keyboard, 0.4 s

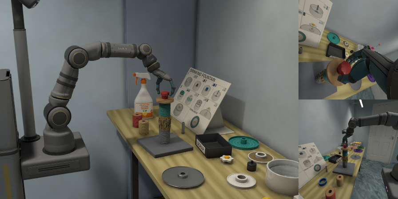R 73 448 1628, -2 100 1, 93 2 -36, 47, tips 13 9 105, 17 69 105, 4 69 105. Base. Camera 722, 0 28 96, 100 0 0

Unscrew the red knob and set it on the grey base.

> a1 e28
